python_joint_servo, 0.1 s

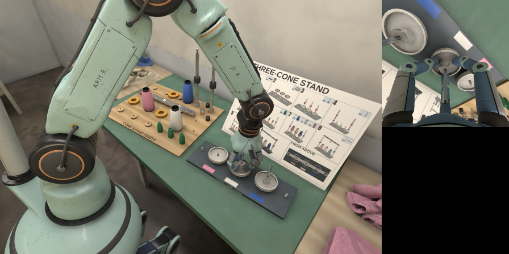R joints 42 24 114 12 34 -148, 308 -298 832, 1 0 -100, -11 99 -1, 32, tips 0 -24 147, 21 12 147, -21 12 146. Torso joints 210. Base. Camera -157 -409 1397, 62 42 -66, 55 -84 -1
arm.servo_j([0.729, 0.426, 1.997, 0.216, 0.588, -2.580])
arm.gripper.move(0.032)
arm.move_thumb(0.000, -0.024, 0.147)
arm.move_index(0.021, 0.012, 0.147)
arm.move_middle(-0.021, 0.012, 0.146)
torso.move(0.210)
base.move(0.000, 0.000, 0.000)

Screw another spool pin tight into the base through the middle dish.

arm.servo_j([0.729, 0.427, 1.996, 0.215, 0.588, -2.563])
arm.gripper.move(0.026)
arm.move_thumb(0.000, -0.019, 0.147)
arm.move_index(0.016, 0.009, 0.147)
arm.move_middle(-0.017, 0.010, 0.146)
